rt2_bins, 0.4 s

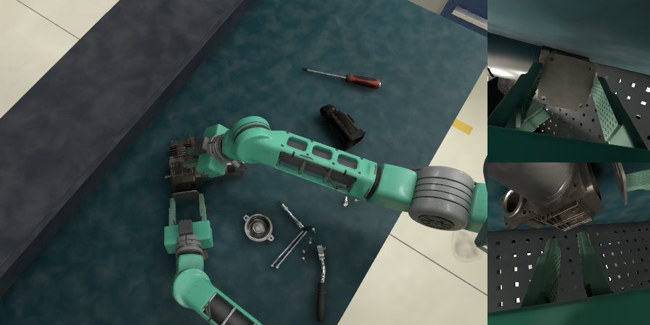R 715 16 112, 62 33 -71, -47 88 0, 24. L 670 88 34, 68 -65 -34, 69 72 0, 64. Base. Camera 354 202 1033, 24 -27 -93, -79 -61 -3

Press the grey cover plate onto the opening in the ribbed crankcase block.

0 140 139 110 127 127 127 197 129 127 126 129 129 130 123 128 128 128
